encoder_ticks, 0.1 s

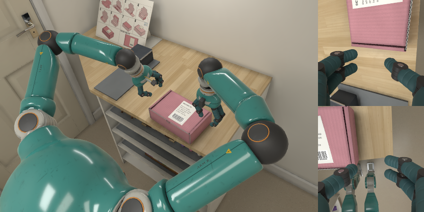R joints 140 65 -101 100 -66 81 -28, 515 -152 170, 3 0 -100, -7 -100 0, 40, tips 0 -29 145, 12 28 147, -12 28 147. L joints 132 69 -89 118 -94 73 -109, 529 119 166, 42 -7 -91, -89 15 -42, 40, tips 0 29 146, 12 -28 147, -12 -28 146. Torso joints 383. Base. Camera -26 -443 913, 48 47 -74, 62 -78 -10
3640,2790,903,3183,1298,2967,1732,40,0,-29,145,12,28,147,-12,28,147,3549,2835,1036,3394,979,2880,804,40,0,29,146,12,-28,147,-12,-28,146,383,0,0,2048

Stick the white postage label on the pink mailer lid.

done
